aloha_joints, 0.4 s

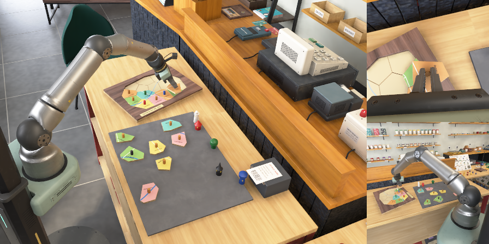R joints 9 54 7 71 -43 39 -109, 762 -137 84, 35 -38 -86, -72 -69 1, 10. Torso joints 504. Base. Camera -535 -923 1134, 66 37 -65, 50 -87 1
[0.152, 0.941, 0.123, 1.237, -0.751, 0.682, -1.910, 0.09, 0.504, 0.000, 0.000, 0.000]

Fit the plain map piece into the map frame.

[0.203, 1.145, 0.303, 0.868, -0.724, 0.744, -2.312, 0.00, 0.504, 0.000, 0.000, 0.000]
